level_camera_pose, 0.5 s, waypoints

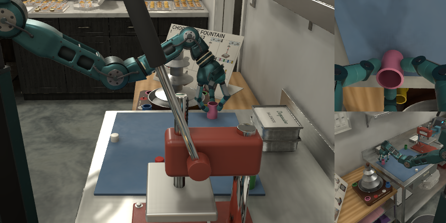R 155 525 1157, 12 99 6, -83 7 56, 32, tips 0 -23 153, 21 12 153, -21 12 153. Base. Camera 1458, 0 43 90, 100 0 0
R539631539512599506417507556032t500500500i500500500m500500500 B500500500

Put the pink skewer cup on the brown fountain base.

R535626540513599506417507556015t500509496i489493495m512493495
